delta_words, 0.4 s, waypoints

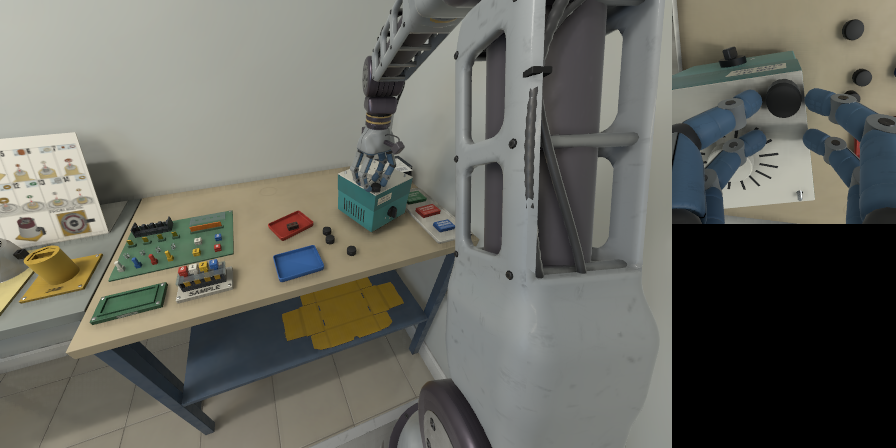R 99 334 602, 0 100 0, -85 0 -53, 32, tips 19 -24 146, 18 24 146, -18 24 146, -18 -24 147. Base. Head -19 39. Camera 503, 0 63 78, 100 0 0

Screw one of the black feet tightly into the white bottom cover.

R right 1 cw 4 close 12t500506500i500494500m500494500r500507500
